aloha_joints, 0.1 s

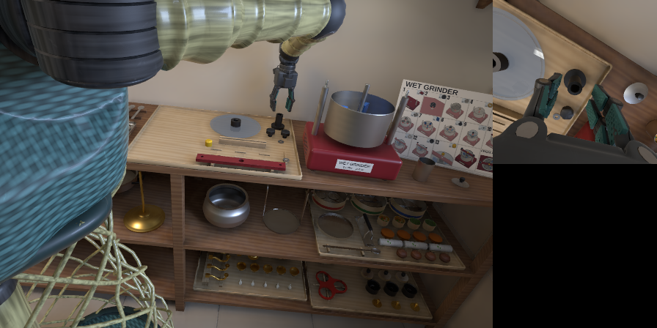R joints 92 3 57 49 114 67 -8, 951 44 104, -1 -1 -100, 75 -67 0, 55. Torso joints 789. Base. Camera -118 -574 581, 69 49 -54, 63 -77 10
[1.597, 0.058, 1.000, 0.862, 1.985, 1.175, -0.132, 0.49, 0.789, 0.000, 0.000, 0.000]

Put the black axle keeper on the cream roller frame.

[1.592, 0.058, 0.998, 0.860, 1.982, 1.169, -0.132, 0.49, 0.789, 0.000, 0.000, 0.000]
